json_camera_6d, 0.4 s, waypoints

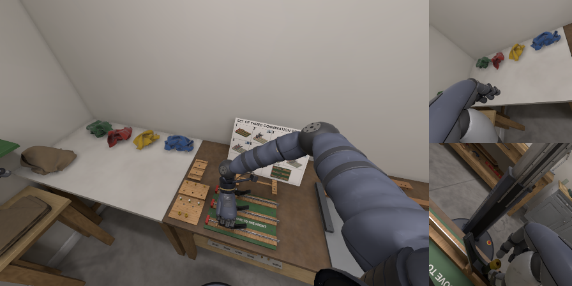R 61 317 637, 0 78 62, -4 62 -78, 11, tips 15 28 124, 15 65 125, 7 44 74, -10 41 66, -21 39 60. L -436 102 285, 0 74 68, 24 66 -71, 96, tips 15 12 123, 21 -106 124, 4 -106 125, -13 -107 122, -28 -104 102. Base. Camera 746, 0 -74 -68
{"right": {"position": [0.061, 0.317, 0.637], "rotation": [0.999, 0.030, -0.031, -0.043, 0.621, -0.783], "gripper": 0.011, "thumb": [0.015, 0.028, 0.124], "index": [0.015, 0.065, 0.125], "middle": [0.007, 0.044, 0.074], "ring": [-0.010, 0.041, 0.066], "little": [-0.021, 0.039, 0.060]}, "left": {"position": [-0.436, 0.102, 0.285], "rotation": [0.971, -0.162, 0.175, 0.239, 0.657, -0.715], "gripper": 0.096, "thumb": [0.015, 0.012, 0.123], "index": [0.021, -0.106, 0.124], "middle": [0.004, -0.106, 0.125], "ring": [-0.013, -0.107, 0.122], "little": [-0.028, -0.104, 0.102]}, "base": [0.000, 0.000, 0.000]}

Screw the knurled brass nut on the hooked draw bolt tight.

{"right": {"position": [0.059, 0.317, 0.637], "rotation": [0.981, -0.135, 0.136, 0.191, 0.608, -0.771], "gripper": 0.010, "thumb": [0.015, 0.029, 0.124], "index": [0.015, 0.064, 0.126], "middle": [0.006, 0.044, 0.074], "ring": [-0.010, 0.041, 0.067], "little": [-0.021, 0.039, 0.060]}, "left": {"position": [-0.438, 0.102, 0.284], "rotation": [0.971, -0.163, 0.174, 0.239, 0.658, -0.715], "gripper": 0.096, "thumb": [0.015, 0.012, 0.123], "index": [0.021, -0.106, 0.124], "middle": [0.004, -0.106, 0.125], "ring": [-0.013, -0.107, 0.122], "little": [-0.028, -0.104, 0.102]}, "base": [0.000, 0.000, 0.000]}
